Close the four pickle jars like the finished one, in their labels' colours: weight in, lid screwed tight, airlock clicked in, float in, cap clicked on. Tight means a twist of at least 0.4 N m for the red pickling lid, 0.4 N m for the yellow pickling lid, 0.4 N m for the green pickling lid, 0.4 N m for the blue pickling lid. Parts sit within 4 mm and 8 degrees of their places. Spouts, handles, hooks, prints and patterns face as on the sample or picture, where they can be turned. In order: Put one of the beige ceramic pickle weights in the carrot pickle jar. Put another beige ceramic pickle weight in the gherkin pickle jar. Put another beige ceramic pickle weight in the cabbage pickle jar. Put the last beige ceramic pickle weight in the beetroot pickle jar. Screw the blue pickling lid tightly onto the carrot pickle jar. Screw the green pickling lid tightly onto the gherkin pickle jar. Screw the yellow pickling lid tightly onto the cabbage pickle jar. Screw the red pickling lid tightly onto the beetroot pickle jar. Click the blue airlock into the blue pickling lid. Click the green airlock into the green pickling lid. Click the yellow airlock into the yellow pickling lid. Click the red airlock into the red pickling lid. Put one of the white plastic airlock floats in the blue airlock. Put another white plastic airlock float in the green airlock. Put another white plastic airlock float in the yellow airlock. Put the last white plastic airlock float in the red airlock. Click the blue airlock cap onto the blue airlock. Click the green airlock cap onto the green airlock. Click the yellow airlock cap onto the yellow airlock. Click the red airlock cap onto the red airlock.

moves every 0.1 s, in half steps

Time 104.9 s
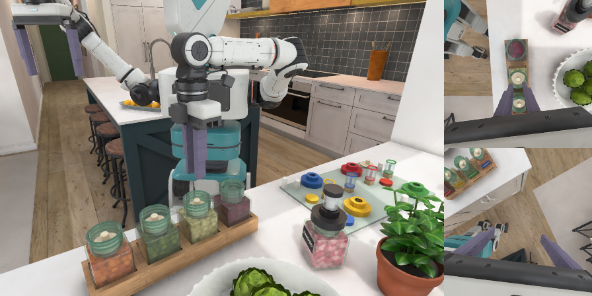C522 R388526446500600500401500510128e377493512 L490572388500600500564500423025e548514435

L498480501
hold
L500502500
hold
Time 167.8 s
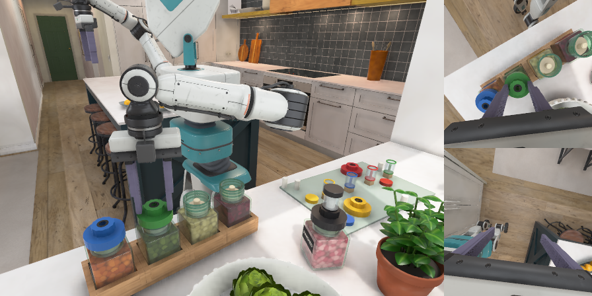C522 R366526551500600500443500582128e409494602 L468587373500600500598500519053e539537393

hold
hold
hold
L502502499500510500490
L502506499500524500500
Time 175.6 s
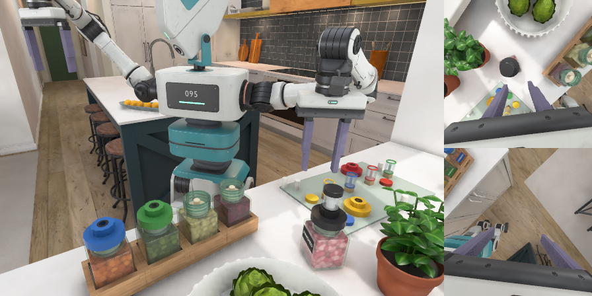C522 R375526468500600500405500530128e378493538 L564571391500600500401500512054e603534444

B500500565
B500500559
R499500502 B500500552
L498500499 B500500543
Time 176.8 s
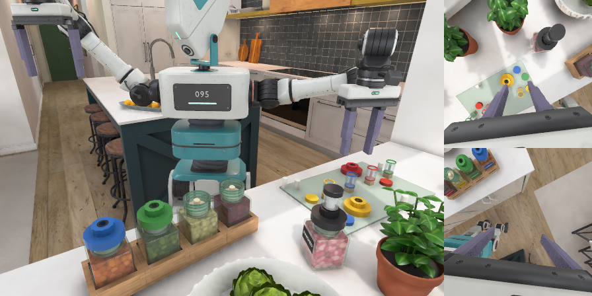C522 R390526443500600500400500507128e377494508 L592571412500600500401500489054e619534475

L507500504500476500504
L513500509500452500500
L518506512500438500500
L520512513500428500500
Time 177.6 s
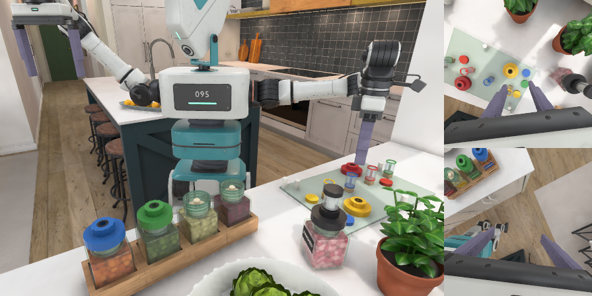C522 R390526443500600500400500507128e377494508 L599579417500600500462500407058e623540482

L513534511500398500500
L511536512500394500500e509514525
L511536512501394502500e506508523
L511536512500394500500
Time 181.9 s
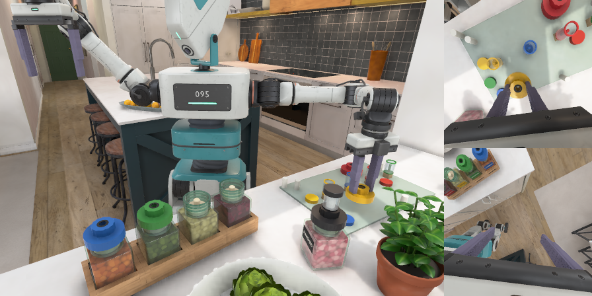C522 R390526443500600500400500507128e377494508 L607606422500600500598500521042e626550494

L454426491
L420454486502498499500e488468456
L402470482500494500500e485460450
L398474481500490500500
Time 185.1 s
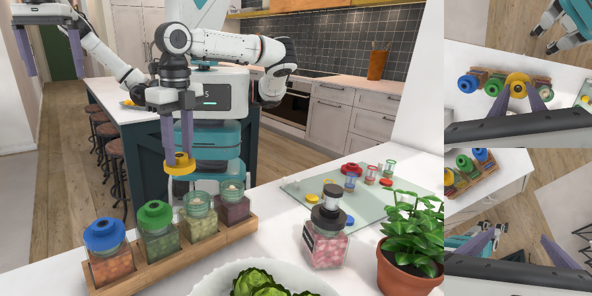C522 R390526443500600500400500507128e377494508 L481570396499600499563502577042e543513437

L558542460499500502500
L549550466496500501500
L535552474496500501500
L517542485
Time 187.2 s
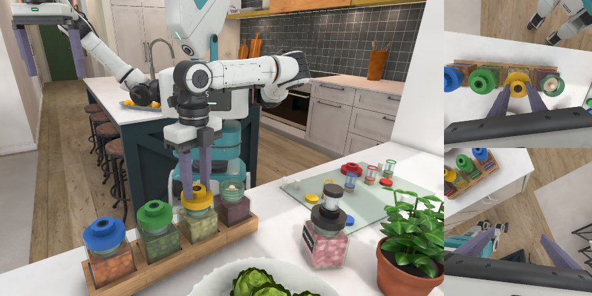C522 R390526443500600500400500507128e377494508 L490586388500600500574500568042e550522433

L500504500500598500500
L500504500500602500500
L500504500500602500500
L500504500502604499500
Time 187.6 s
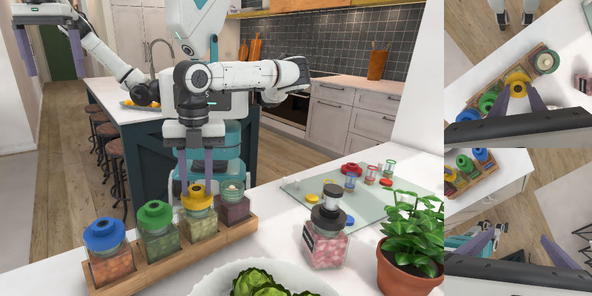C522 R390526443500600500400500507128e377494508 L490586388500600499600500499042e551524432

L502504499502604499500
L502504499502602499500
L502502499500602500500
L502502499500602500500
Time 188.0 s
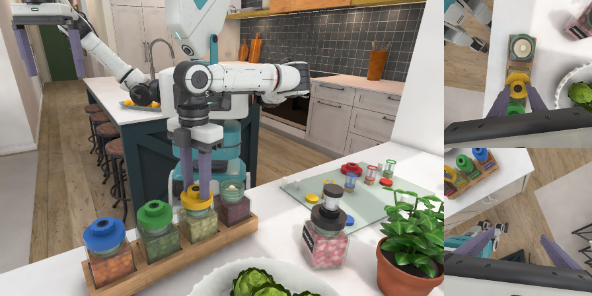C522 R390526443500600500400500507128e377494508 L490586388499600499569500428042e552527431

L502502499501600498500
L502502499499600498500e498504499
L501502498500602500500
L501502498499602498500
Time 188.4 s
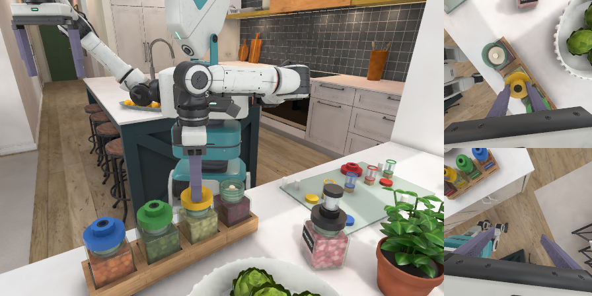C522 R390526443500600500400500507128e377494508 L490587388500600500500500400042e551529431

L501502498499602498500
L501500498500602500500
L501500498498602501500
L501500498498602501500
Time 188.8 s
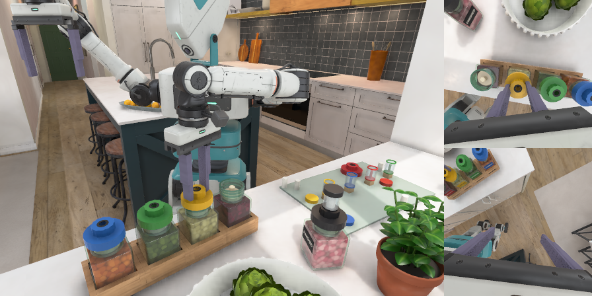C522 R390526443500600500400500507128e377494508 L490587388500600500429500429042e551531430

L501500498498602501500
L501500498498602501500
L501500498498602501500
L501500498498602501500
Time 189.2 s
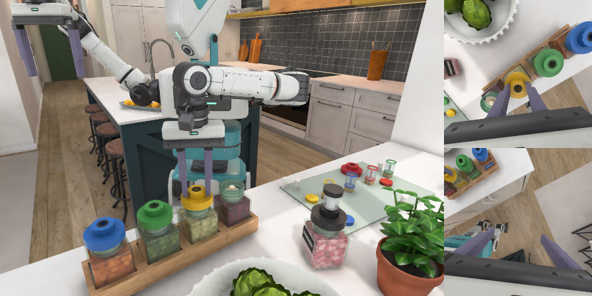C522 R390526443500600500400500507128e377494508 L490587388500600500400500499042e551533430

L501500498498602501500
L501500498498594501500
L501500498498558501500
L502498499500520500500
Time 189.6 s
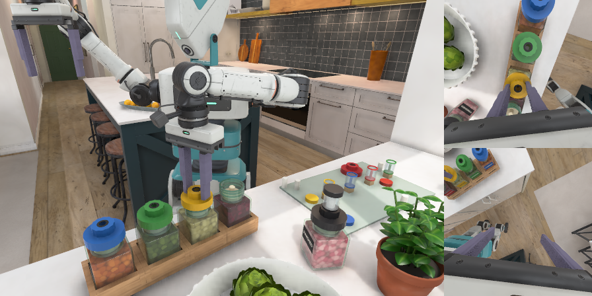C522 R390526443500600500400500507128e377494508 L490587388501600500419500559042e551534429

hold
hold
L502498499499500502512
hold
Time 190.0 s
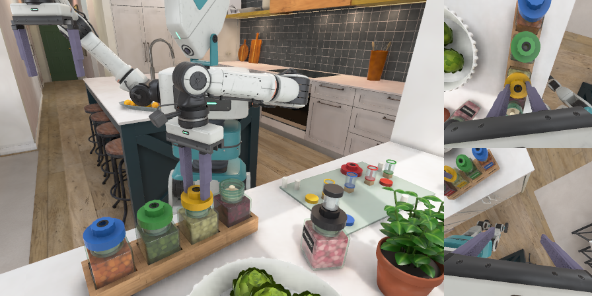C522 R390526443500600500400500507128e377494508 L490587388500600500420500560042e551534429

L499500498
L499500498
hold
L500500500500500500500
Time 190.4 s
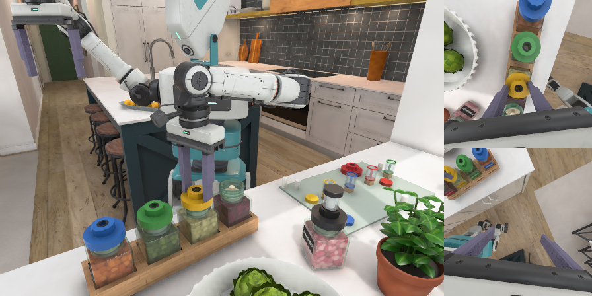C522 R390526443500600500400500507128e377494508 L490587388500600500420500560054e552534429

L498500501500492500500
L498500501500456500500e499490502
L500500500500418500500
L500498500500400500500
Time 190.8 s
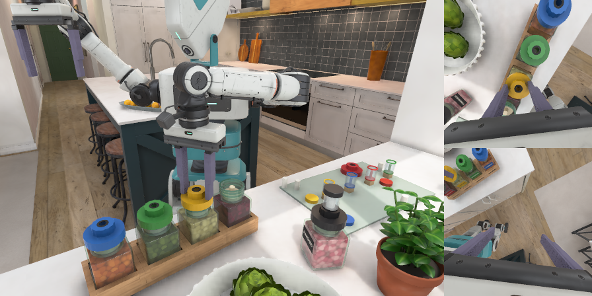C522 R390526443500600500400500507128e377494508 L490587388500600500405500531054e551532430

L500500500500398500500
L500500500500398500500
L500500500502396499500
L500500500500396500500
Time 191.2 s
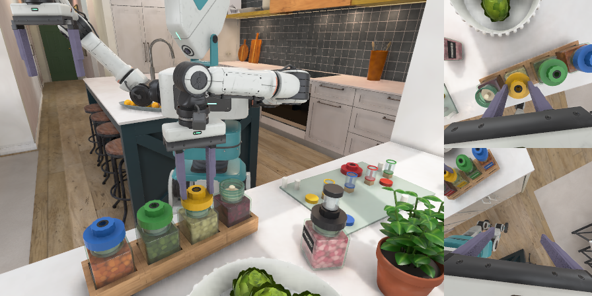C522 R390526443500600500400500507128e377494508 L490587388500600500411500455054e551531430

L500500500500398500500
L500500500500398500500
L500500500500398500500
L500500500500396500500
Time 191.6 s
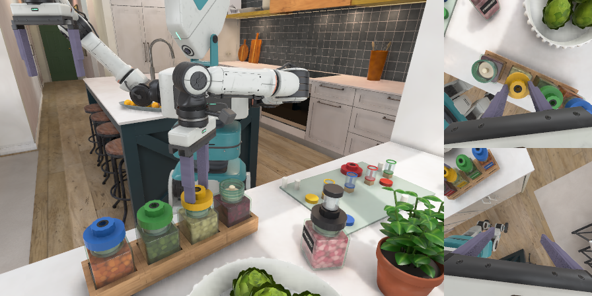C522 R390526443500600500400500507128e377494508 L490587388500600500469500405054e551530430

L500500500500396500500e503486505
L500500500500398500500
L500500500500398500500
L500500500500398500500
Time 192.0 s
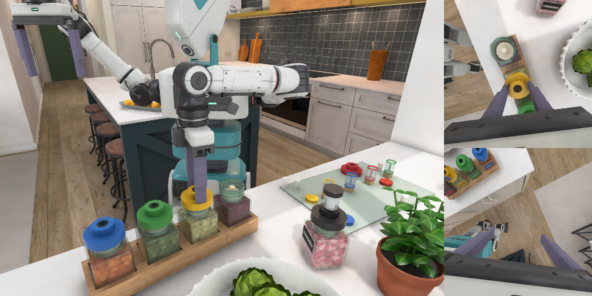C522 R390526443500600500400500507128e377494508 L490587388500600500546500411054e551528431

L500498500500398500500
L500500500500396500500
L500500500500396500500
L500500500500398500500
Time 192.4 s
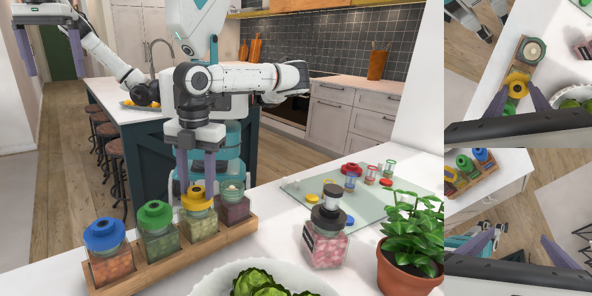C522 R390526443500600500400500507128e377494508 L490587388500600500592500461054e551526432

L500500500500398500500
L500500500500398500500e500484506
L498500501500398500500
L500500500500396500500
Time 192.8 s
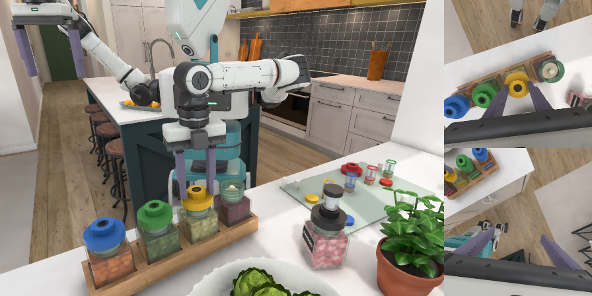C522 R390526443500600500400500507128e377494508 L490587388500600500589500546054e551523433

L500500500500396500500
L500500500502398499500
L500500500502406499500
L500500500500440500500
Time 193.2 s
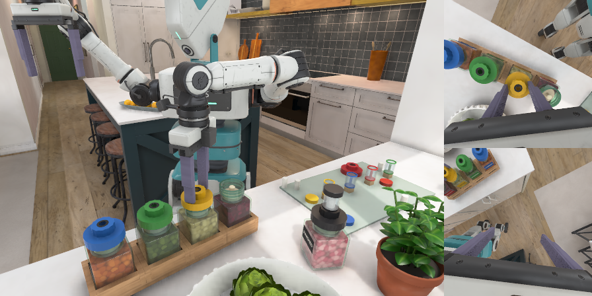C522 R390526443500600500400500507128e377494508 L490587388500600500532500595054e550521434

hold
hold
L500500500500500500481
hold
hold
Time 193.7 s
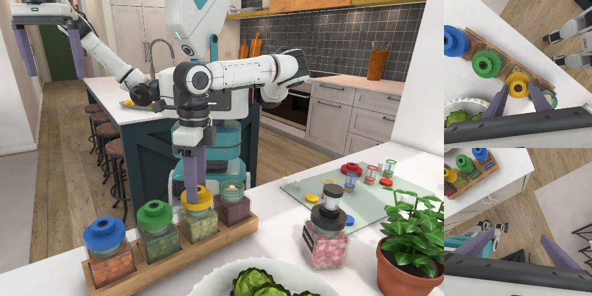C522 R390526443500600500400500507128e377494508 L490587388500600500523500597054e550520434

hold
hold
hold
L502500499500504500492
L502504499500516500500
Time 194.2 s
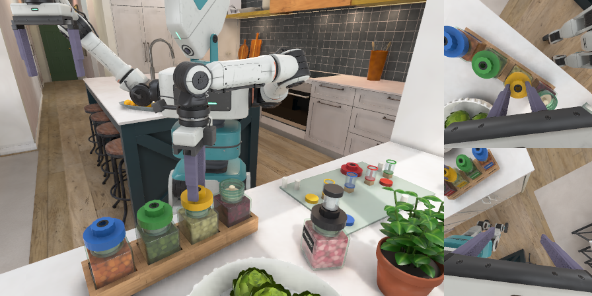C522 R390526443500600500400500507128e377494508 L490587388500600500524500597041e550520434

L502506499500534500500
L502506499500564500500
L501506498500592500500
L502506499500604500500
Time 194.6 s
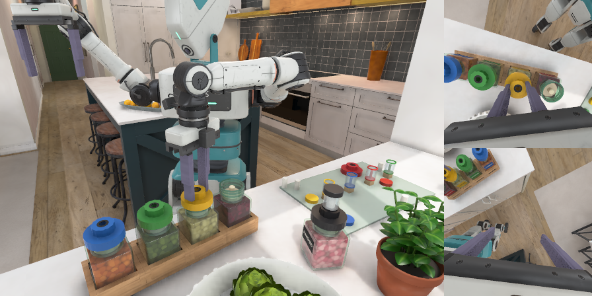C522 R390526443500600500400500507128e377494508 L490587388500600500565500576041e550522433

L502506499500604500500
L502506499500604500500
L502506499498606501500e505508497
L502506499498606501500
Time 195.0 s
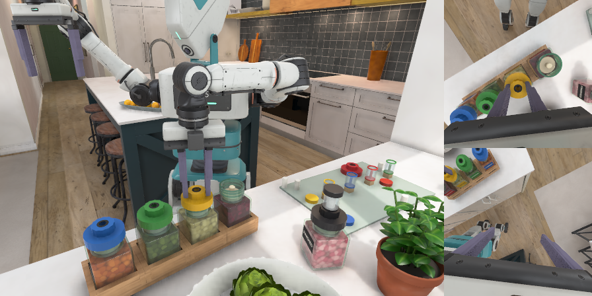C522 R390526443500600500400500507128e377494508 L490587388500600500598500517041e551525432

L501506498500606500500
L501504498500606500500
L502504499501606502500
L502504499501606502500
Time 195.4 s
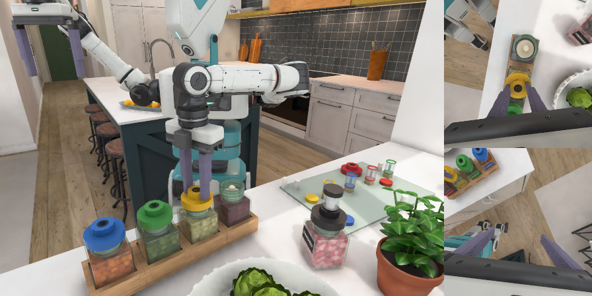C522 R390526443500600500400500507128e377494508 L490587388500600500575500433040e551527431

L502504499500604500500
L502504499500604500500
L501504498501606502500
L501504498500606500500
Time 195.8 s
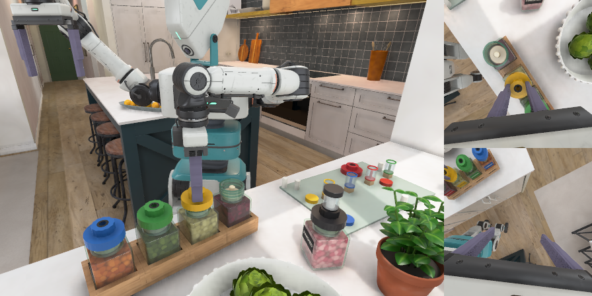C522 R390526443500600500400500507128e377494508 L490587388500600500515500401040e551529430

L502504499500606500500
L501504498500606500500
L501502498500606500500e500502500
L501502498500604500500
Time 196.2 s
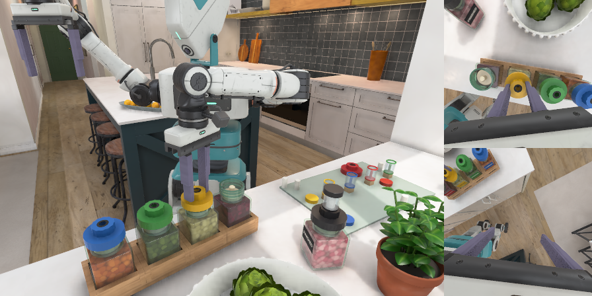C522 R390526443500600500400500507128e377494508 L490587388500600500432500427040e551531430

L502502499500604500500
L502502499500606500500
L501502498500602500500
L501502498500582500500
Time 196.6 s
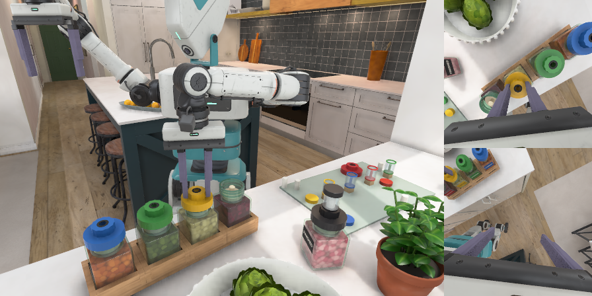C522 R390526443500600500400500507128e377494508 L490587388500600500400500497040e551532430

L501502498500560500500
L501502498500542500500
L502502499500530500500
L502502499500516500500
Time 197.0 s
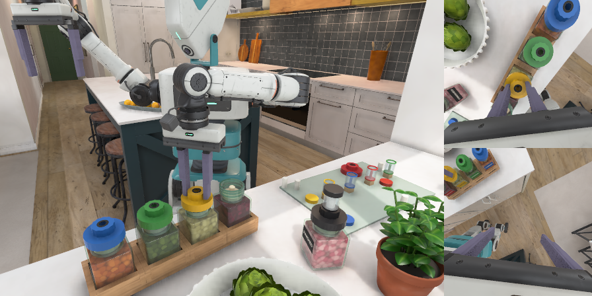C522 R390526443500600500400500507128e377494508 L490588388500600500405500532040e551533430

hold
hold
L501500498500510500500
L501500498500518500500
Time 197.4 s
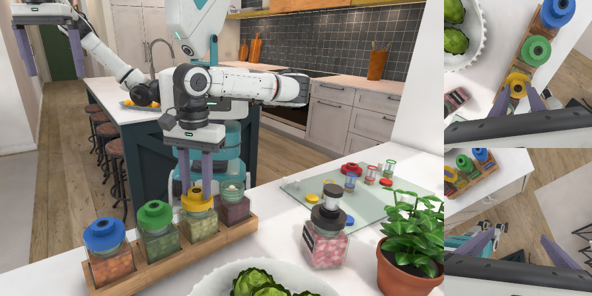C522 R390526443500600500400500507128e377494508 L490588388500600500407500538040e551533430

L501500498500512500500
hold
hold
L502500499500510500500
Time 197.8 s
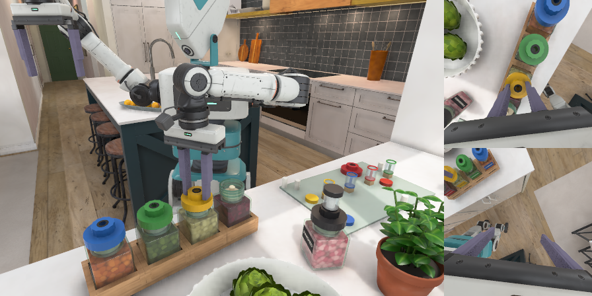C522 R390526443500600500400500507128e377494508 L490588388500600500410500543040e551533430

L502500499498518501500
L502500499500512500500
L501500498500504500500
hold
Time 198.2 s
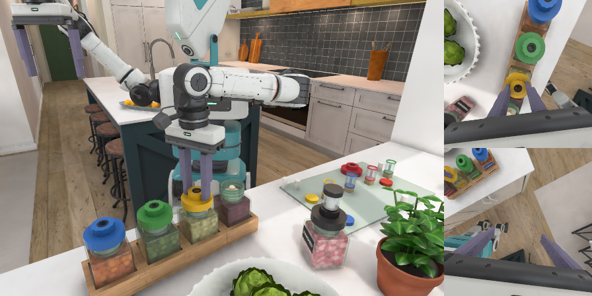C522 R390526443500600500400500507128e377494508 L490588388500600500414500551040e551534429

hold
L500500500500510500500
L502500499500518500500
L502500499500512500500
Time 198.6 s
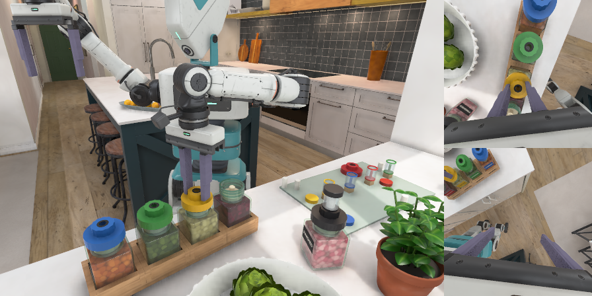C522 R390526443500600500400500507128e377494508 L490588388500600500417500555040e551534429

hold
hold
L501500498500510500500
L499500498500518500500
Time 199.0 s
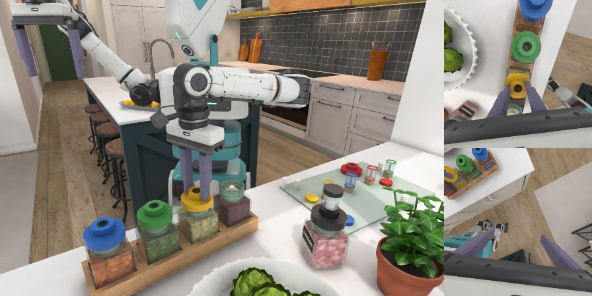C522 R390526443500600500400500507128e377494508 L490588388500600500421500561040e551534429

L500500500500512500500
hold
hold
L501500498500510500500
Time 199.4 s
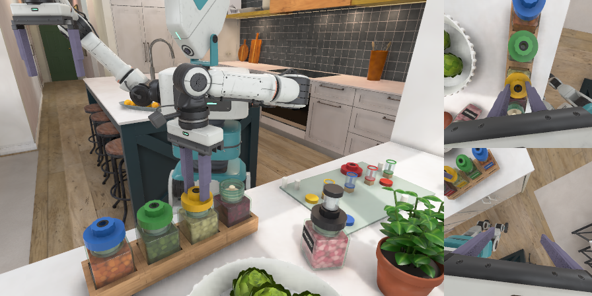C522 R390526443500600500400500507128e377494508 L490588388500600500424500565040e551534429

L501500498500520500500
hold
L502500499500504500504
hold
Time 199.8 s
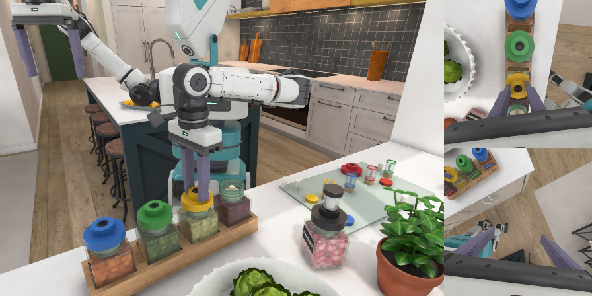C522 R390526443500600500400500507128e377494508 L490588388500600500430500571040e551534429

hold
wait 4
L502500499500502500514
hold
hold
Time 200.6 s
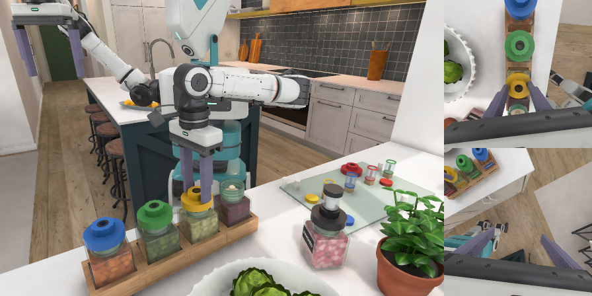C522 R391526443500600500400500507128e377494508 L490588388500600500431500572054e551534429

hold
L500500500500476500500
L500500500500432500500
L500500500500404500500
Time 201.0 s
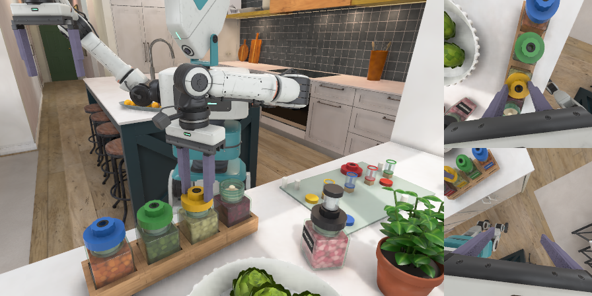C522 R390526443500600500400500507128e377494508 L490588388500600500411500545054e551534429

L498500501500398500500
L498500501500396500500e499486502
L501500502500396500500
L501500502500420500500
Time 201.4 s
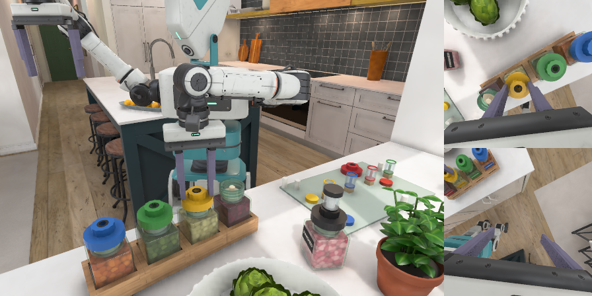C522 R390526443500600500400500507128e377494508 L490588388500600500405500470054e552532430

L500500500500462500500
L499500498500490500500
hold
L500500500500500500481
hold
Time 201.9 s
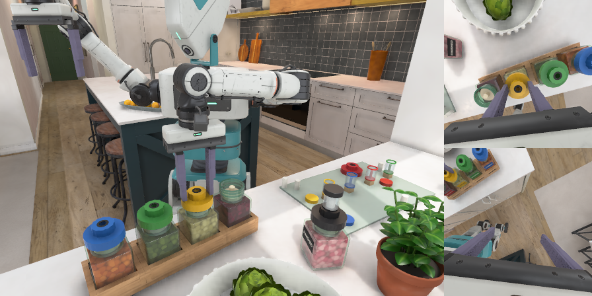C522 R390526443500600500400500507128e377494508 L490588388500600500408500461054e551531430

hold
hold
hold
hold
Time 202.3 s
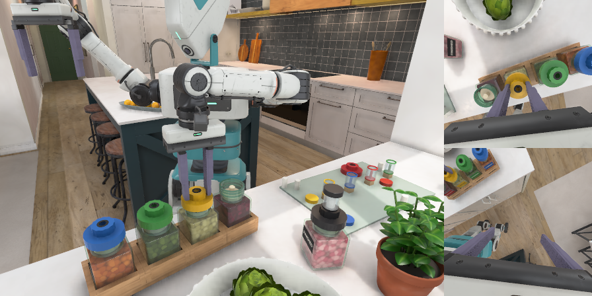C522 R390526443500600500400500507128e377494508 L490588388500600500408500461042e551531430

L500500500500506500500
L500500500500516500500
L500500500500516500490
L502500499500510500500
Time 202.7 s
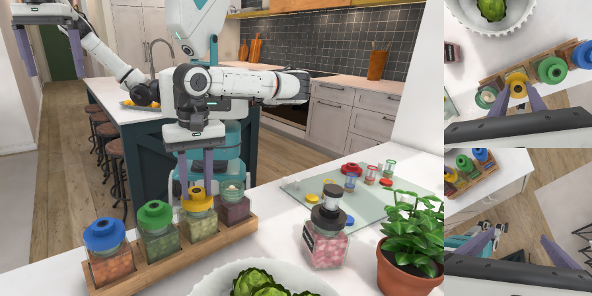C522 R390526443500600500400500507128e377494508 L490588388500600500405500468042e551532430

hold
hold
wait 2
L502500499500512500500
L502500499500520500500
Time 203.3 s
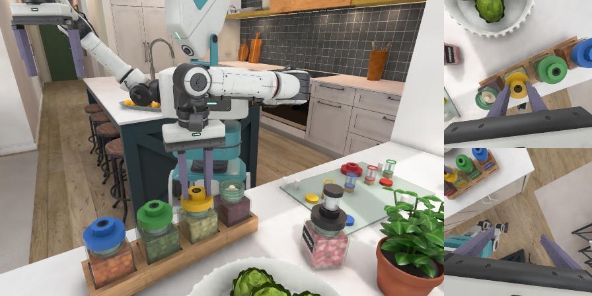C522 R390526443500600500400500507128e377494508 L490588388500600500404500472042e551532430

L502500499500514500500
hold
hold
L502500499500512500500
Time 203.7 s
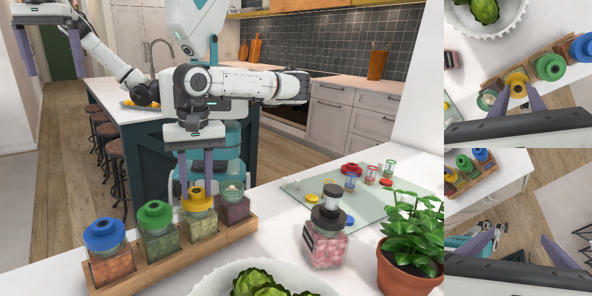C522 R390526443500600500400500507128e377494508 L490588388500600500403500477042e551532430

L502500499500522500500
hold
L502500499500508500500
hold
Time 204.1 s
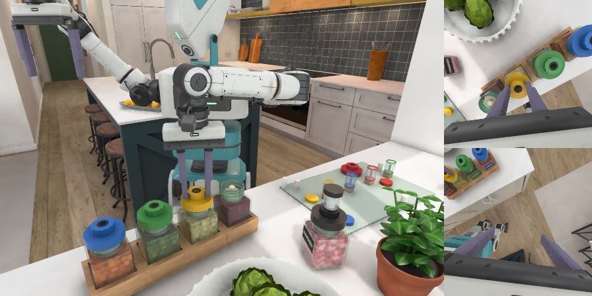C522 R390526443500600500400500507128e377494508 L490588388500600500401500486042e551532430

hold
L502500499500512500500
L502500499500520500500
L502500499500516500500
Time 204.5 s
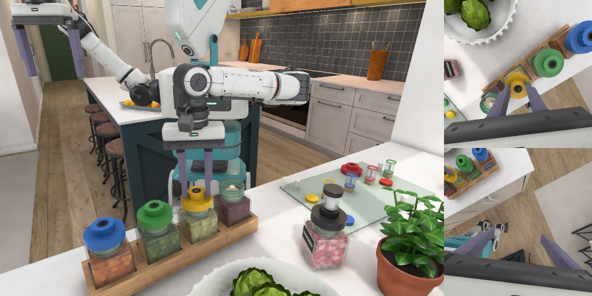C522 R390526443500600500400500507128e377494508 L490588388500600500400500492042e551532430

hold
hold
L502500499500514500500
L502500499500524500500
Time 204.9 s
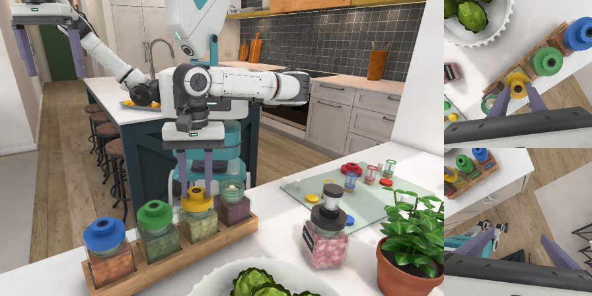C522 R390526443500600500400500507128e377494508 L490588388500600500400500497042e551532430

L502500499500518500500
hold
hold
L502500501500508500512
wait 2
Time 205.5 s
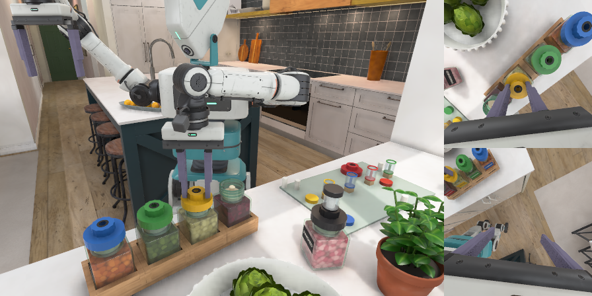C522 R390526443500600500400500507128e377494508 L490588388500600500400500502042e551532430

hold
hold
hold
L498482501
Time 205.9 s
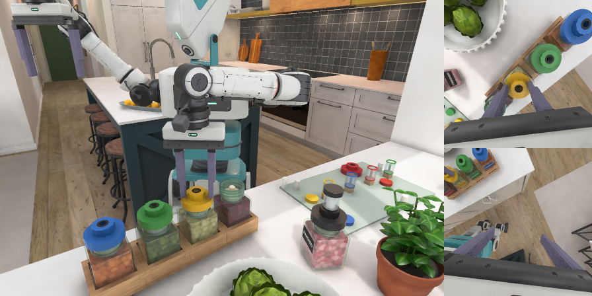C522 R390526443500600500400500507128e377494508 L490587388500600500400500505054e552532430

L500452500
L500430500
L500426500
L498444501
